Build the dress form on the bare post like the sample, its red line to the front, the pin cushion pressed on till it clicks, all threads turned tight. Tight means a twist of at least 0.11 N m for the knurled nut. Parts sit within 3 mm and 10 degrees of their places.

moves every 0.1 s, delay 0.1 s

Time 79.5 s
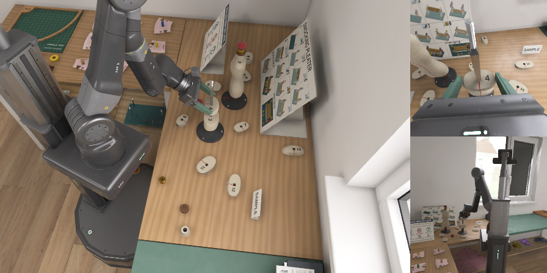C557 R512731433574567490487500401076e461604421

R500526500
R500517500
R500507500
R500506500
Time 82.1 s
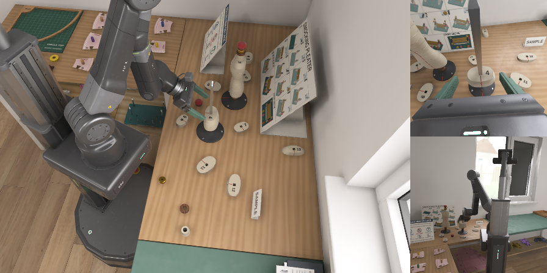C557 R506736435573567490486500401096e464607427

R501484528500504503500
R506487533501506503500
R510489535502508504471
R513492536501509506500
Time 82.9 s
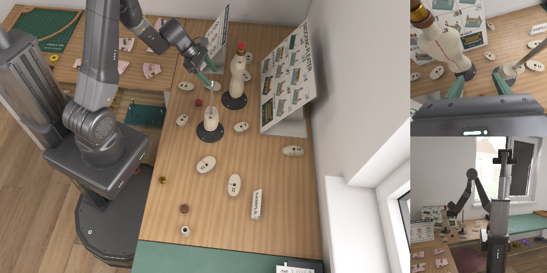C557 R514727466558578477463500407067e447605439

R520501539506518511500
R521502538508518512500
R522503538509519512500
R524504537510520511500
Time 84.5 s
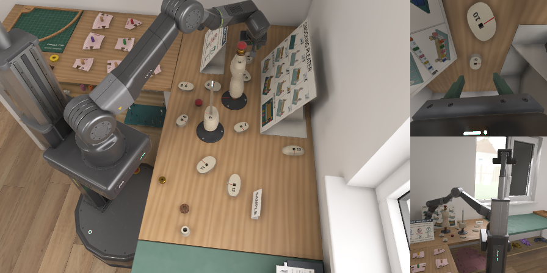C557 R557750532502586550400500505067e487650459

R505539519513509498500
R502533512507505498500
R500523506
R499511502
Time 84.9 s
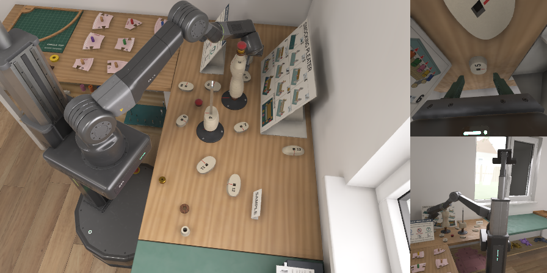C557 R560765540511577563401500517067e491661462

hold
R499499499500500500500
hold
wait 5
R499505501
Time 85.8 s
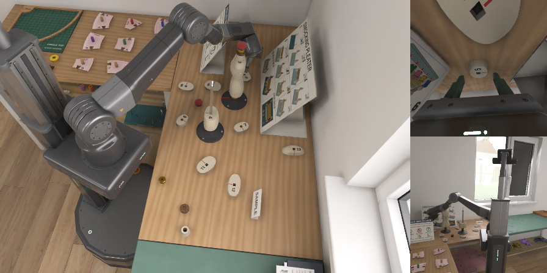C557 R560767540511577563401500517067e491663462

R500511502
R500512502
R500507501
hold
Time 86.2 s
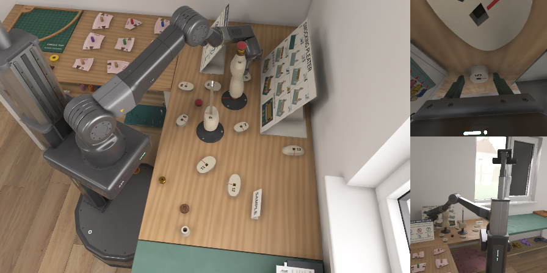C557 R560771541511577563401500517067e492667463

R499500500
R499499500500500500467
hold
hold
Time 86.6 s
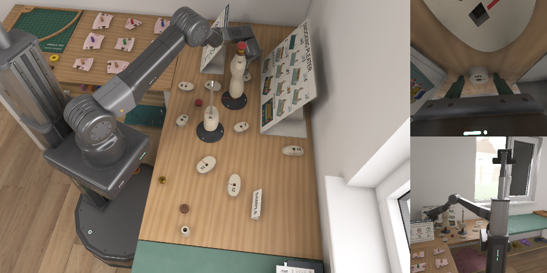C557 R560772541511577563401500517067e492668464

hold
hold
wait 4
R499499499
R499499498
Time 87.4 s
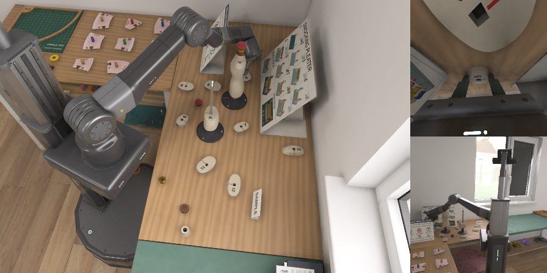C557 R560772541511577563401500517045e492668464

hold
hold
hold
R499485499
R498469498500501500500
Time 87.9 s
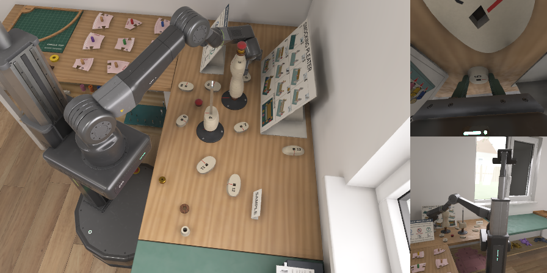C557 R560772541511577563401500517045e492667463

R496453496498503500500
R493446492496505501500
R490440488494507501500
R487439483493507502500
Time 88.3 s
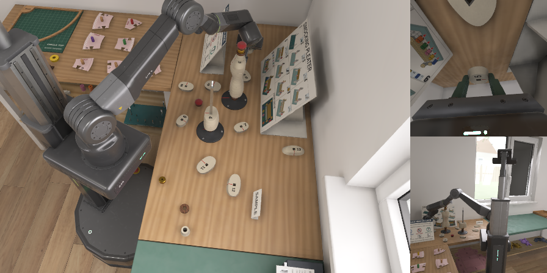C557 R558751539514579560403500522045e487653461

R483440480493507502500
R480443476494506502500
R476447470494503502500
R474450465495501501500
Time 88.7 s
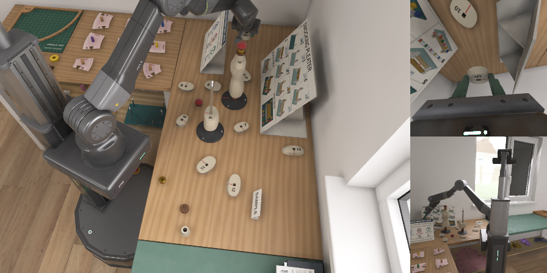C557 R550725529517585551405500532045e476631454

R471456460496498501500
R468462456498495501500
R467469452499493501500
R467473449500491501500
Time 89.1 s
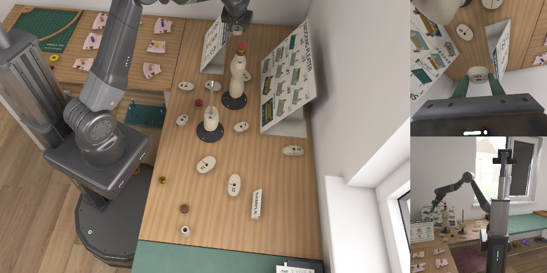C557 R537707512514587548404500528045e463613440

R469476446501491500500
R472478443502492500500
R475481442502493500500
R478482441502493500500
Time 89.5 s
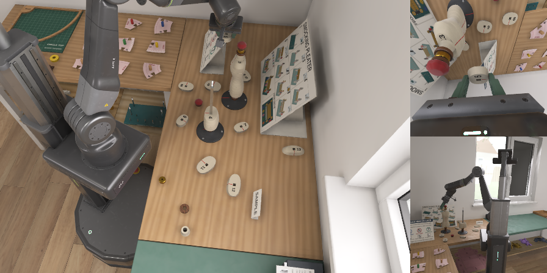C557 R524697488508586551401500516045e451600422

R481484439503495500500
R484487438504496500500
R486491437505498500500
R488495437505500500500
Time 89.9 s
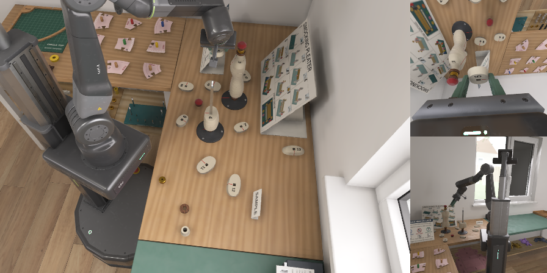C557 R516691462506583556400500509045e439593405

R490501442505501500500
R492506449505501500500
R495507461505502500500
R497506473503502500500
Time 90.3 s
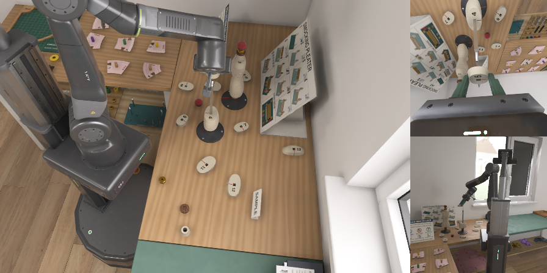C557 R512691438507578562401500511045e432591397

R498503486
R499501496
hold
hold
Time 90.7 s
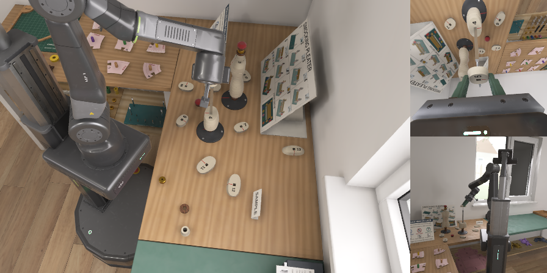C557 R512693433508577563401500512045e432591395

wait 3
R500500499
hold
hold
R499500500
hold
R499501500
R499504500
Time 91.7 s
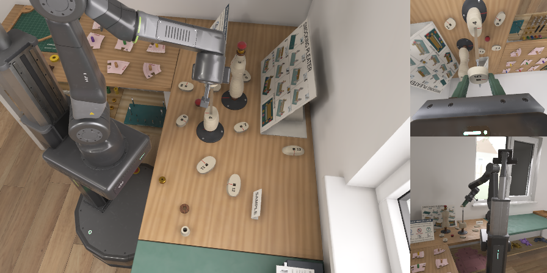C557 R512693434508577563401500512045e432591395

R499508500
R499511499
R499513499501500499500
R500514500
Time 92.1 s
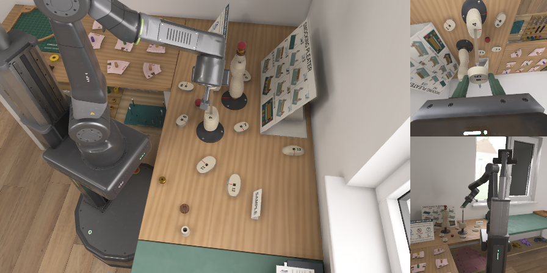C557 R512696434508577563401500512045e435591395

R500515500500500500500
R499515499
R499519499
R499526500
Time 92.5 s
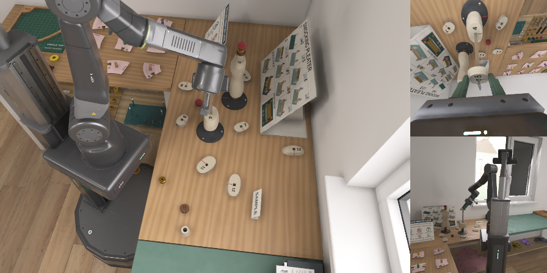C557 R512703434508577564401500512045e440592396

R499534499
R499540499
R499544499
R499546499
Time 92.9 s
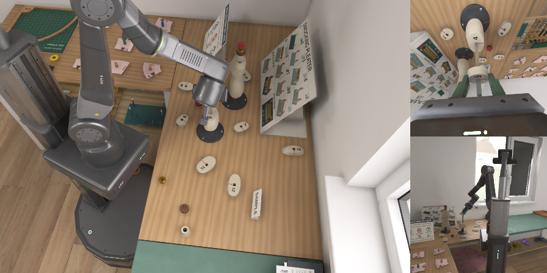C557 R512717434508576564401500512045e452596398

R499542499
R499535499
R499526499
R499518499
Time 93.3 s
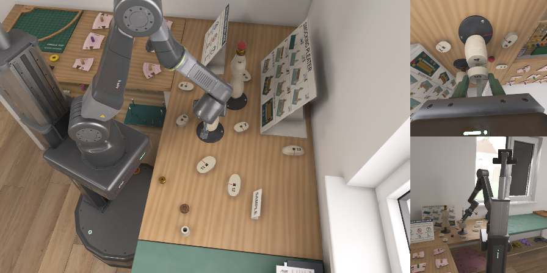C557 R512736434508576564401500512045e470604399

R499510499
R499504500
hold
hold
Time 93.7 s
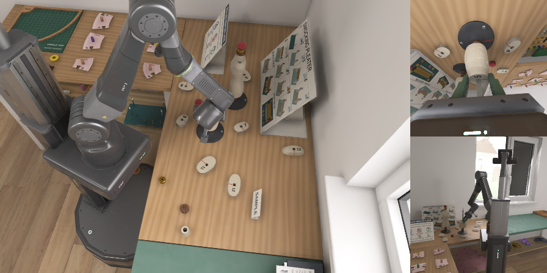C557 R512741434508576564401500512045e475607400

R499499500500500500500
hold
hold
hold
R499499499500500500514
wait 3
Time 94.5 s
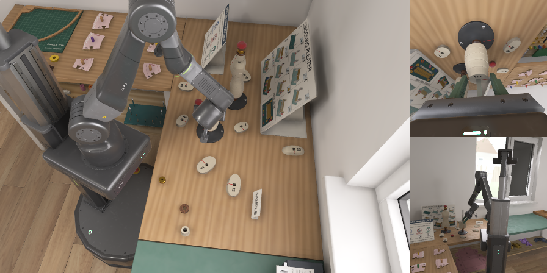C557 R512741434508577564401500512059e475607400

R499496497
R498488490
R495482485498501500500
R490484485494503501500
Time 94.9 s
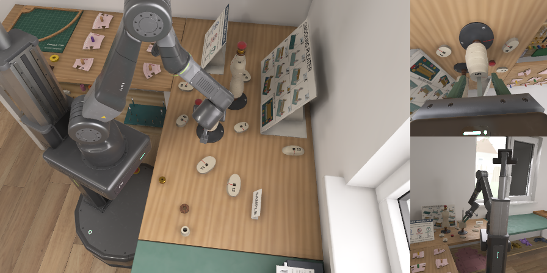C557 R511738431508577564401500513059e473606398

R485490490490505502500
R480496495485507503500
R477500497482507503500
R478501499481506504500
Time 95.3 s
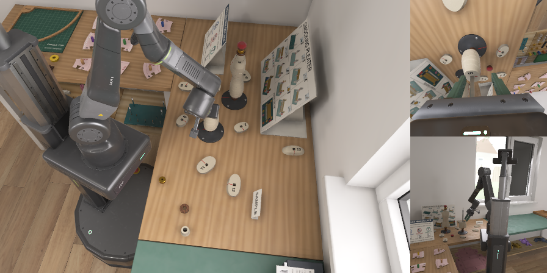C557 R504734427510587548402499521059e460599400

R480502501481505504500
R481504503481503504500
R482506504480501505500
R483509506477500507500
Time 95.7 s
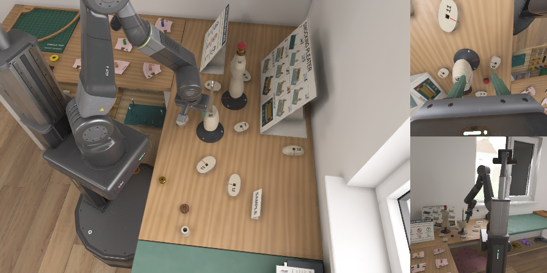C557 R496736428506598521403500526059e449596409

R483513509474501507500
R484519512470502508500
R486524516468505509500
R490529521468509510500
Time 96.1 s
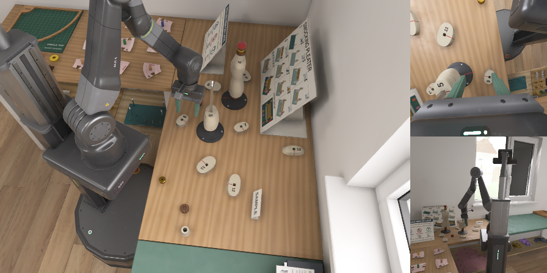C557 R488743433493598479404499528059e452601426

R492531524471513510500
R494532525474515511500
R496529523478515511500
R497526517484513509500
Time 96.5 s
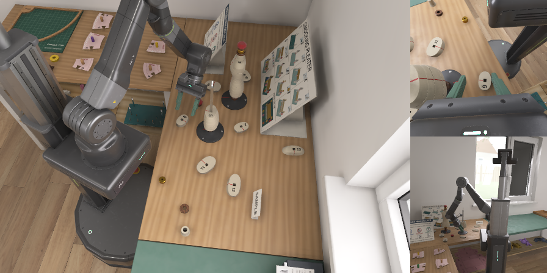C557 R486756444471578444411500546059e465624455

R496522509490510506500
R495519500495505504500
R495514495
R497507495
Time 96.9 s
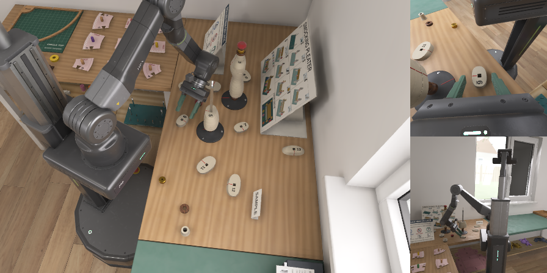C557 R484766447458566438417500556059e474642465

hold
hold
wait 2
R497506496500501500500
R495512493
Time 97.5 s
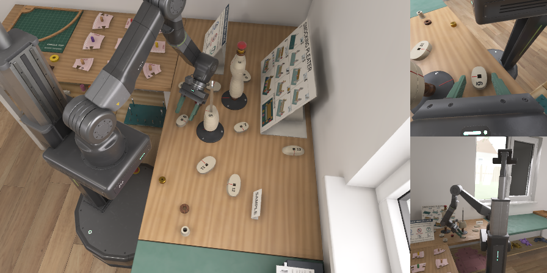C557 R484767446458567439417500556059e474643466

R495511493
R497507494
R498504497
hold
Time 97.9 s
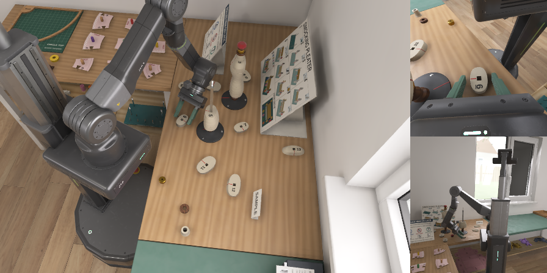C557 R482771444457567439418500557059e476646467

hold
R500499499500500500470
hold
hold
hold
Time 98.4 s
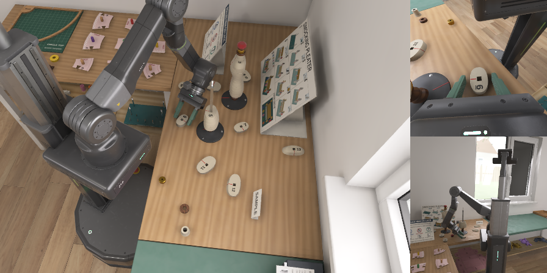C557 R482772444457567439418500557059e476646467

hold
hold
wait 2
R499487499
R499472499501502499500
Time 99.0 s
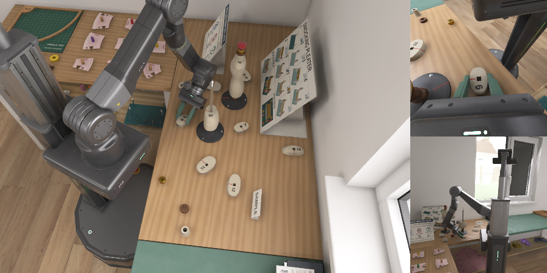C557 R482772444457567439418500557040e476646467

R496458497501508499500
R493449495501515499500
R492444494501522499500
R491441493502527499500
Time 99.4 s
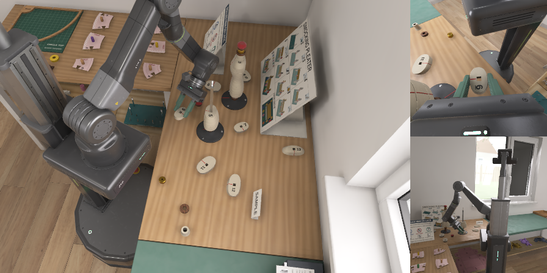C557 R480755443452568445425500566040e472631457

R492442493502531498500
R493445494501533498500
R495451494501533499500
R498457495501533498500
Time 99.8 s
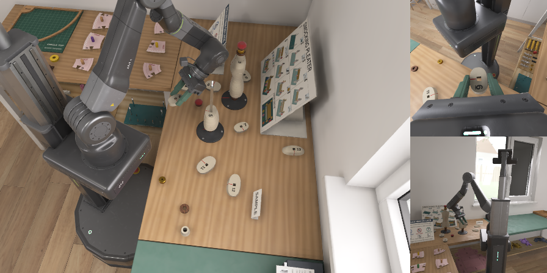C557 R477730440436572473462500592040e466611435

R501463497500533498500
R504468498500533499500
R508473498500533500500
R511477498500533500500
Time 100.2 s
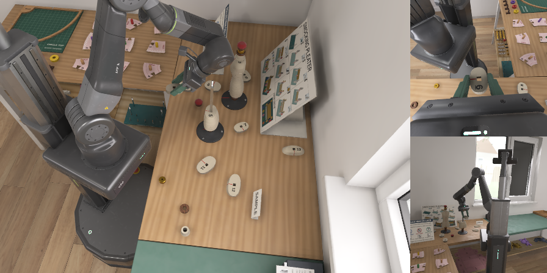C557 R477713439433574508512500599040e457600416

R515480499500533500500
R518482499500533500500
R521482498500532500500
R523481497501532500500
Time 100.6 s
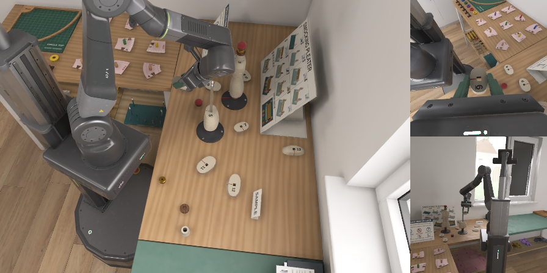C557 R484704439445574539558500581040e450596405

R526480497502533501500
R529480496502533501500
R531482494503533501500
R530485494503532501500
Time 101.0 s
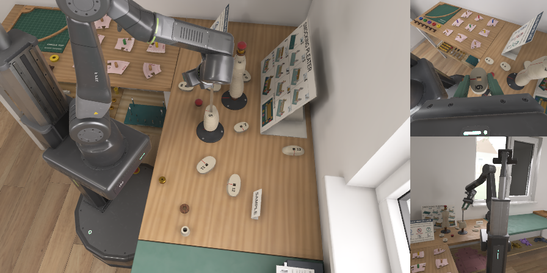C557 R496696437470572563590500543040e441593398

R527492494503529501500
R524499494503526500500
R518502495503520499500
R512503496502514499500
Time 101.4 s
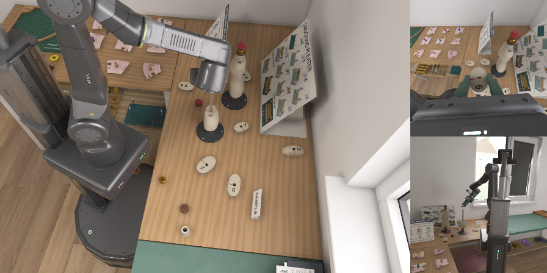C557 R508692435500568573600501500040e436592394

R506502498501507500500
hold
hold
hold
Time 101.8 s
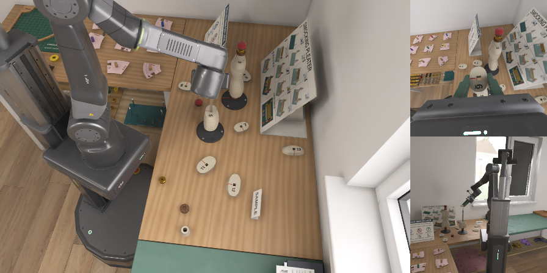C557 R512693434509567574599500487040e435591394

hold
R499499500
hold
hold
R499500500
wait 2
R499502499
R499506498
R499510498
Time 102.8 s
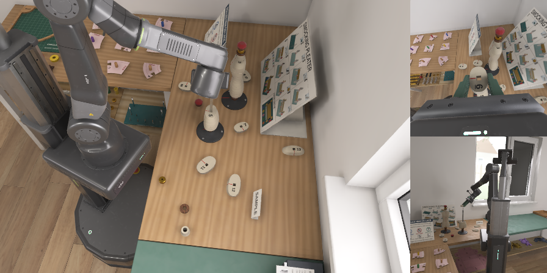C557 R511693434509567574599500487040e435591394

R499512499
R500514500
R500515500
R499515499
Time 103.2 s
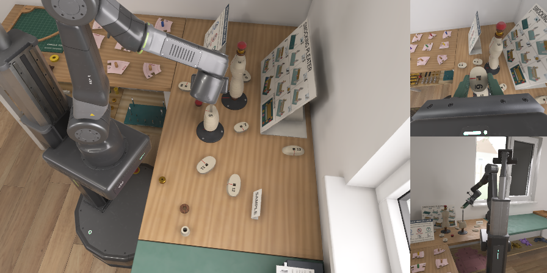C557 R511698433509567574599500487040e440592394

R499517499
R499525500
R499536499
R499547498
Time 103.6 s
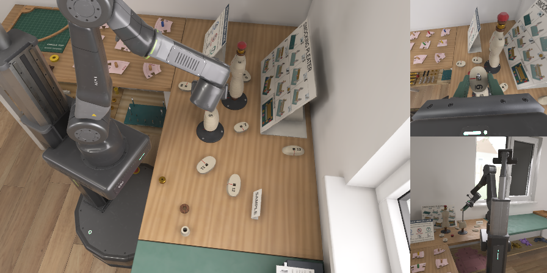C557 R511707434510566574599500487041e447594395

R499551498
R499548499
R499542499
R499530499
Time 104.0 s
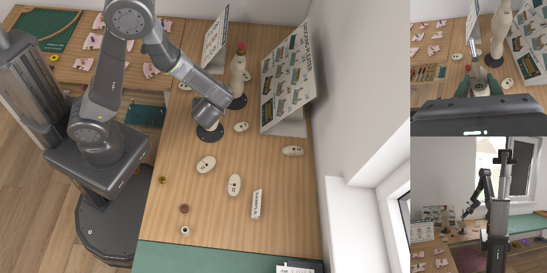C557 R512728434509567574599501487041e467602395

R499519499
R498509499
hold
hold
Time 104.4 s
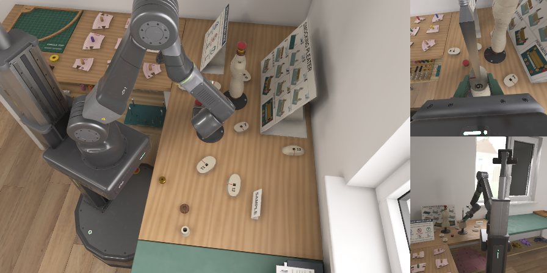C557 R512738434509567574599500487040e477608395

R499499500500500500500
hold
hold
hold
R499499499500500500514
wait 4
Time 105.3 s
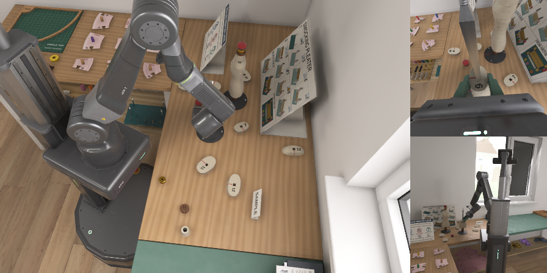C557 R512737434509567574599500487040e477608395

hold
hold
R498493492
R497484482
R501483480499497500500
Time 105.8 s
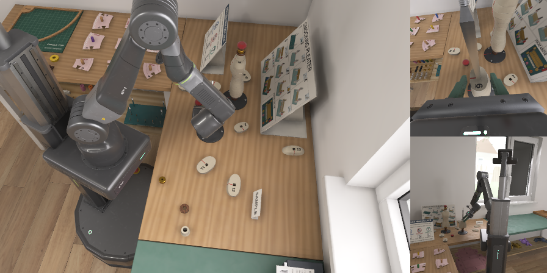C557 R511736432509567574599500487054e476608394

R508487483497493500529
R520494486496490500500
R529499488497488500500
R531506494500486500500
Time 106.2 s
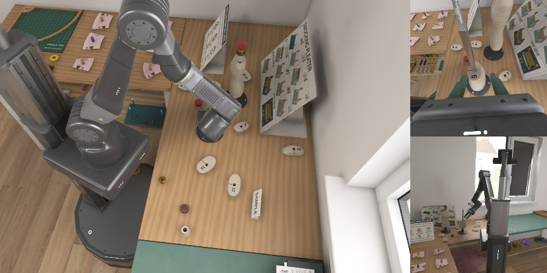C557 R515731424503569572600500496054e473606391

R529512500502485500500
R530522508502483500500
R533533515501481500500
R534542517500482500500
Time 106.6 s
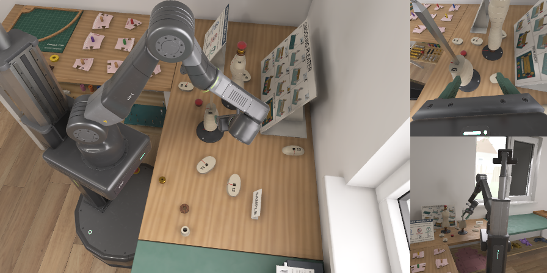C557 R529736424486569571598500520083e488617393

R532547514501486499500
R525545512502491500500
R517540510502494500500
R507531510
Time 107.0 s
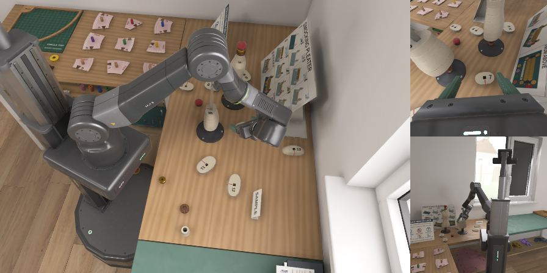C557 R543756430469567567591501541083e507639399

R499522510
R496512506
hold
R499499500
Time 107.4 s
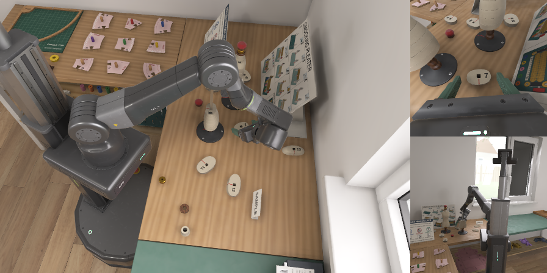C557 R545767434468567567590500543083e512649401

hold
R499499500
hold
R498502501
R497508505
